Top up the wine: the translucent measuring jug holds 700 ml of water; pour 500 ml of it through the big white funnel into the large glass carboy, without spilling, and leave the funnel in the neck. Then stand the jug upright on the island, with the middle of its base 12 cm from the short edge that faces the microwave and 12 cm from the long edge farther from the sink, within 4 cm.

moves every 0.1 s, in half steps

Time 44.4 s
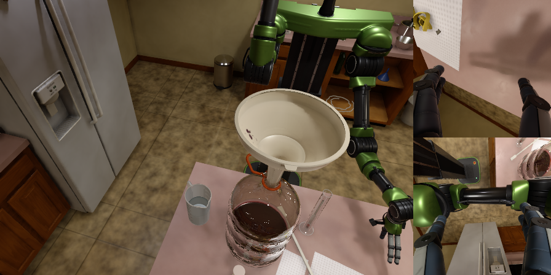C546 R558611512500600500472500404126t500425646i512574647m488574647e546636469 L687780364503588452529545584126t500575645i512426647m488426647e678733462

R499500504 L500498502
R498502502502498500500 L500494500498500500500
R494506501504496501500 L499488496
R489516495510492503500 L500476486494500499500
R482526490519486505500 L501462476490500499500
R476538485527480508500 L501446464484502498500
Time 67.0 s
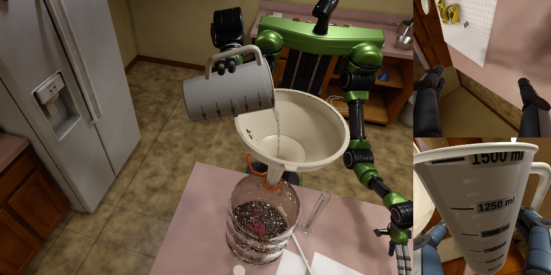C546 R512593377491495401476403507097t500442645i512557647m488556647e532652476 L687776348503574433531563571126t500575645i512426647m488426647e678748456

hold
hold
hold
hold
hold
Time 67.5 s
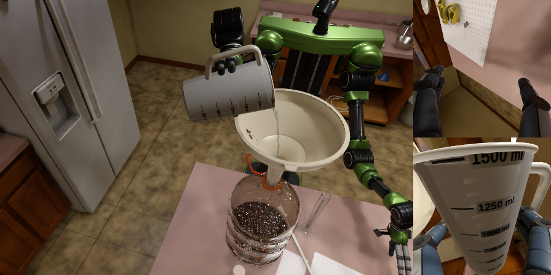C546 R512593377491495401476403507097t500442645i512557647m488556647e532652476 L687776348503574433531563571126t500575645i512426647m488426647e678748456

hold
hold
hold
hold
hold
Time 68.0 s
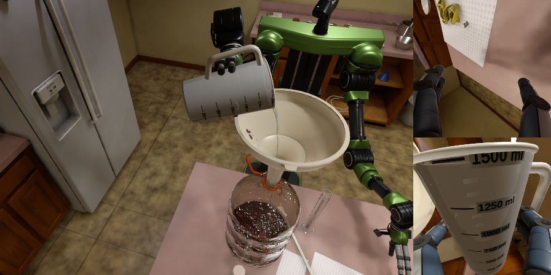C546 R512593377491495401476403507097t500442645i512557647m488556647e532652476 L687776348503574433531563571126t500575645i512426647m488426647e678748456

hold
hold
hold
hold
hold
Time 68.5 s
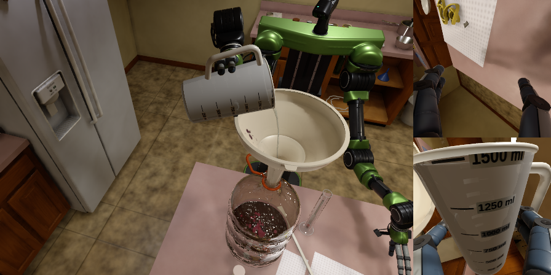C546 R512593377491495401476403507097t500442645i512557647m488556647e532652476 L687776348503574433531563571126t500575645i512426647m488426647e678748456

hold
hold
hold
hold
hold
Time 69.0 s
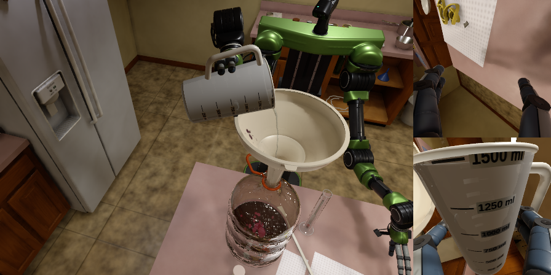C546 R512593377491495401476403507097t500442645i512557647m488556647e532652476 L687776348503574433531563571126t500575645i512426647m488426647e678748456

hold
hold
R499498504500502500500
R497500505499502496500
R494502503500502488500
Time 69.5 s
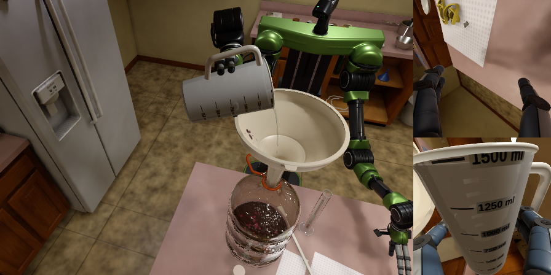C546 R512593377491495401476403507097t500442645i512557647m488556647e532652476 L687776348503574433531563571126t500575645i512426647m488426647e678748456

R492504503501500482500
R490504503502500473500
R491504505501500467500
R491508505501500464500
R491510505503500461500
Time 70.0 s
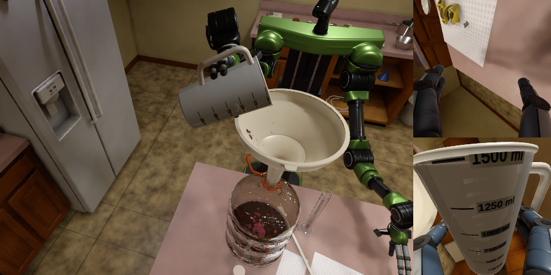C546 R510595377489498401458409507097t500442645i512557647m488556647e530651477 L687776348503574433531563571126t500575645i512426647m488426647e678748456

R493512505503500463500
R497510505501500465500
R499508504502500469500
R501506504500500474500
R501504506501500482500
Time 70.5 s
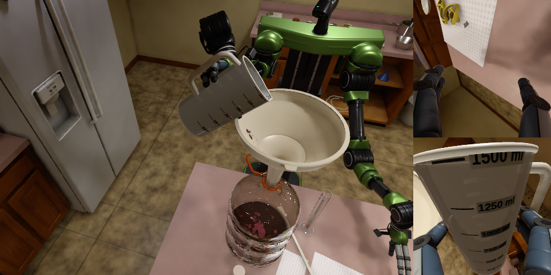C546 R509597377489502401438422505097t500442645i512557647m488556647e528652478 L687776348503574433531563571126t500575645i512426647m488426647e678748456

R501502506500500488500
hold
hold
hold
hold
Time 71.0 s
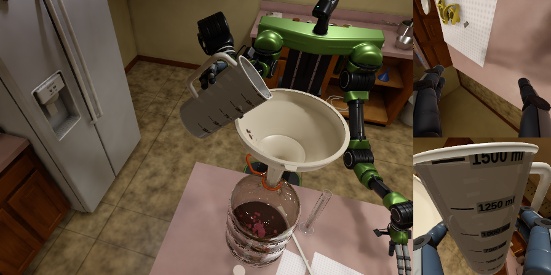C546 R509598377489503401433426505097t500442645i512557647m488556647e527653478 L687776348503574433531563571126t500575645i512426647m488426647e678748456

hold
hold
R503498508500500500500
hold
hold
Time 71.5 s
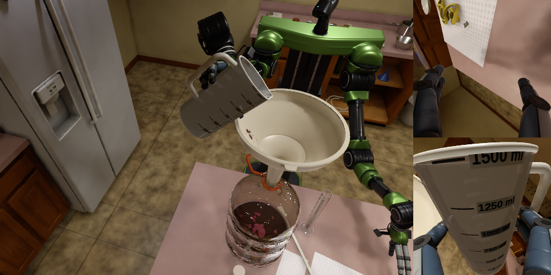C546 R509598377489503401433426505097t500442645i512557647m488556647e527653478 L687776348503574433531563571126t500575645i512426647m488426647e678748456

hold
hold
R501498506499500496500
R499500508499500492500
R494498513499500482500
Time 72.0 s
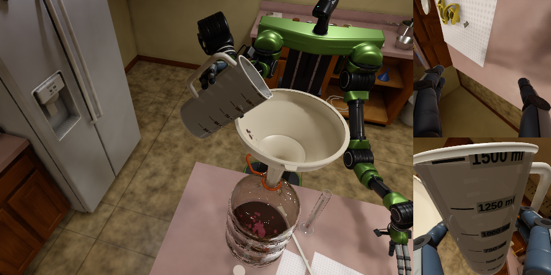C546 R509598377489503401432427505097t500442645i512557647m488556647e527654478 L687776348503574433531563571126t500575645i512426647m488426647e678748456

R485498522500502472500
R473496536501502462500
R463496552502504453500
R453496565501502449500
R448502574503502449500
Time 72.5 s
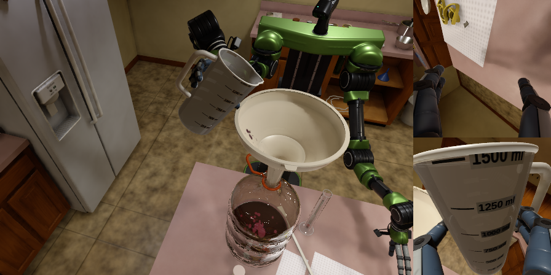C546 R505598383489506401417444506097t500442645i512557647m488556647e520657481 L687776348503574433531563571126t500575645i512426647m488426647e678748456

R445518580503500449500i500477500m500478500
R443536583503498449500
R446570578504496453500
R451598569504492457500
R459624556503490465500
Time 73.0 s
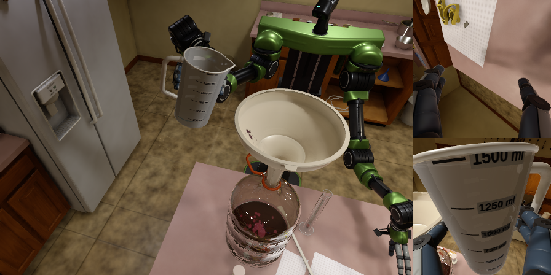C546 R494605398492512401403476505097t500442645i512557646m488556647e507672487 L687776348503574433531563571126t500575645i512426647m488426647e678748456

R470638545502490471500
R479646535501490480500
R488648532500490484500
R496650529500490488500
R500650530501492490500
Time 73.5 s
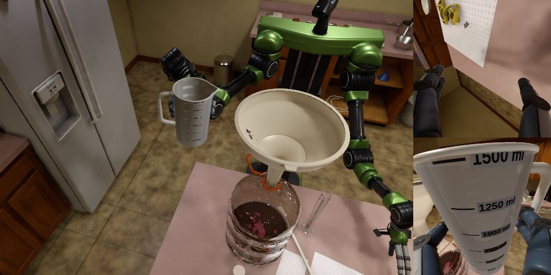C546 R488636406502514401400495497097t500442645i512558646m488556647e502701493 L687776348503574433531563571126t500575645i512426647m488426647e678748456

R504648532501492492500
R507648533499492494500
R507646537499494496500
R508646541499494496500
R510644545500494498500
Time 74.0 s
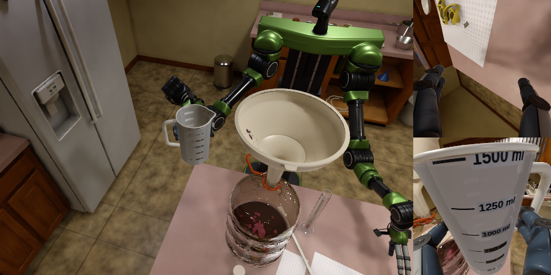C546 R488667413507513401400500493097t500443645i512558646m488556646e507727502 L687776348503574433531563571126t500575645i512426647m488426647e678748456

R511642549502494498500
R509642553502494500500
R510640557
R512640559
R513638561500496500500
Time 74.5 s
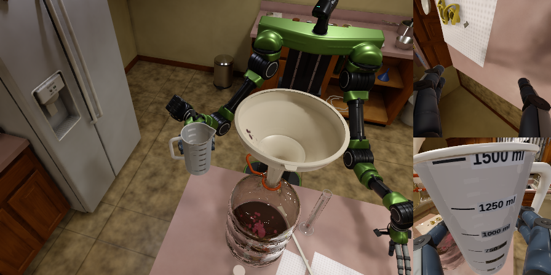C546 R490696423510514401400500490097t500443645i512558646m488556646e516748515 L687776348503574433531563571126t500575645i512426647m488426647e678748456

R515638563
R517636564
R519636564500498502500
R523634565
R525634565
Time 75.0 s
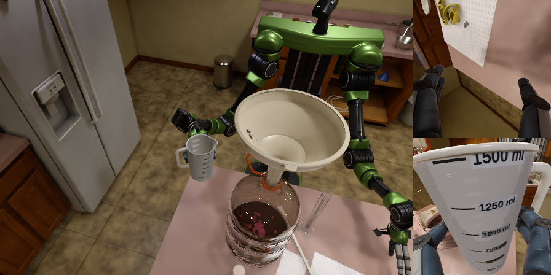C546 R492721434511513402401500489097t500443645i512558646m488556646e529764529 L687776348503574433531563571126t500575645i512426647m488426647e678747456

R529634565502500500500
R533632564500502500500
R537634561
R538636557500502500500
R536634552
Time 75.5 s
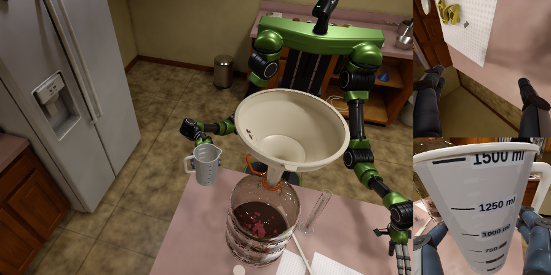C546 R499752447510513401401499490097t500443645i512558646m488556646e546773542 L687776348503574433531563571126t500575645i512426647m488426647e678747456

R532620542
R525602531
R517574520
R510550513
R507530507
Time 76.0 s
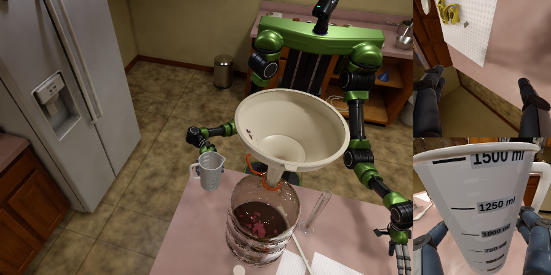C546 R503770453510513401401499490097t500443645i512558646m488556646e555776548 L687776348503574433531563571126t500575645i512426647m488426647e678747456

R503518504
hold
R500502502500500498500
hold
hold
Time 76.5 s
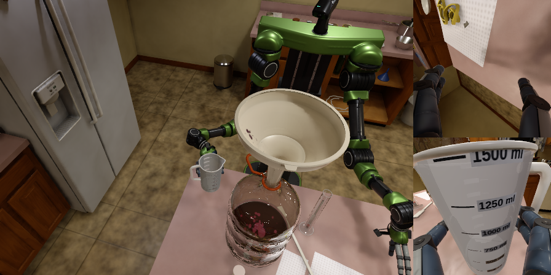C546 R504774453510514401401500490097t500443645i512558646m488556646e556776548 L687776348503574433531563571126t500575645i512426647m488426647e678747456

hold
Rt500514501i500488501m500488501
Rt500501500i500500501m500500501
Rt500498500i500501500m500501500
Rt500497500i500502500m500502500
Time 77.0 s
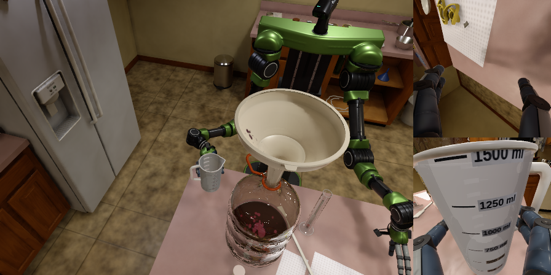C546 R504774453510514401401500490101t500441644i512560647m488558647e556776548 L687776348503574433531563571126t500575645i512426647m488426647e678747456

Rt500497500i500503500m500503500
Rt500492500i500507500m500507500
Rt500494501i500506500m500506500
Ri500502500
Rt500500501m500501500
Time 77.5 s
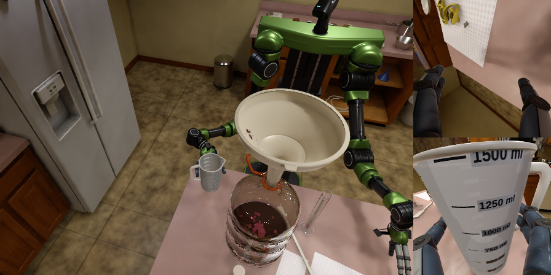C546 R504774453510513401401500490115t500433645i512566646m488565647e556776548 L687776348503574433531563571126t500575645i512426647m488426647e678747456

hold
R501498506500502500500t500492500i500508500m500509500
R502496514t500493500m500508500
R500490530500506500500t500493500i500507500m500507500
R501484550500510500500
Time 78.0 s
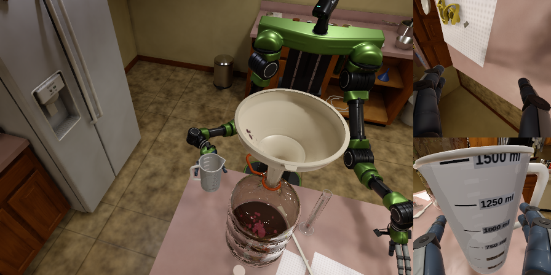C546 R504773455509514401400500491126t500426646i512573646m488573647e557776549 L687776348503574433531563571126t500575645i512426647m488426647e678747456

R502480570500514500500
R504474586500518500500
R509472594500518500500
R512474589500518500500
R515478575500514500500
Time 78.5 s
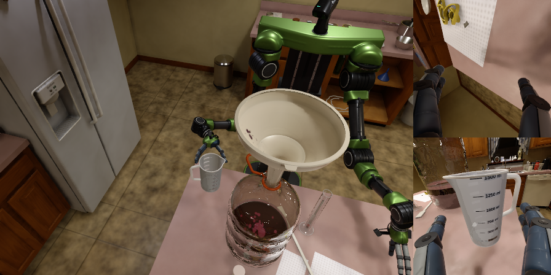C546 R504769469499514401400500501126t500425646i512574647m488574647e568778555 L687776348503574433531563571126t500575645i512426647m488426647e678747456

R512484555500510500500
R509488535500506500500
hold
hold
hold
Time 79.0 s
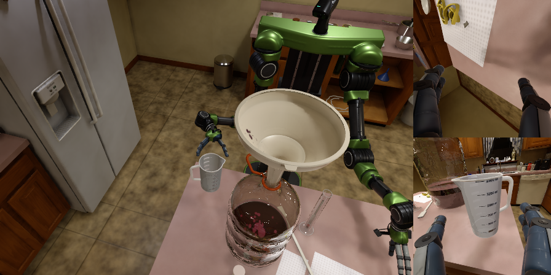C546 R506767478493514401400500507126t500425646i512574647m488574647e573778557 L687776348503574433531563571126t500575645i512426647m488426647e678747456

hold
hold
hold
R498500502
R498500500
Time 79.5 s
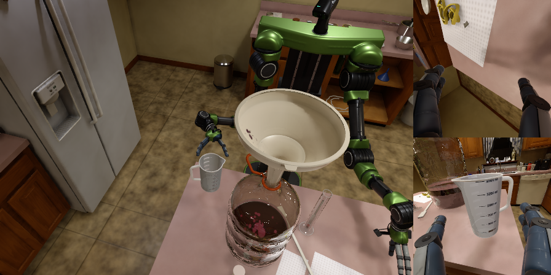C546 R506767478493514401400500507126t500425646i512574647m488574647e573778557 L687776348503574433531563571126t500575645i512426647m488426647e678747456

hold
hold
hold
hold
hold
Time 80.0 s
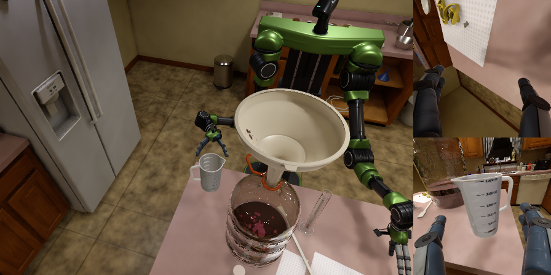C546 R506767478493514401400500507126t500425646i512574647m488574647e573778557 L687776348503574433531563571126t500575645i512426647m488426647e678747456

hold
hold
hold
hold
hold
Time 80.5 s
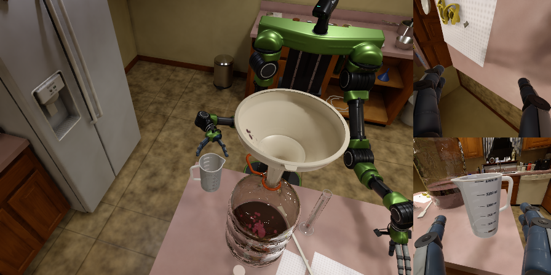C546 R506767478493514401400500507126t500425646i512574647m488574647e573778557 L687776348503574433531563571126t500575645i512426647m488426647e678747456

hold
hold
hold
hold
hold
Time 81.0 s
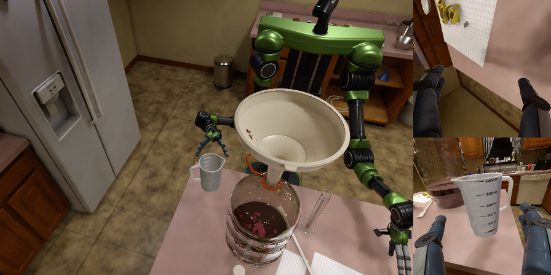C546 R506767478493514401400500507126t500425646i512574647m488574647e573778557 L687776348503574433531563571126t500575645i512426647m488426647e678747456

done
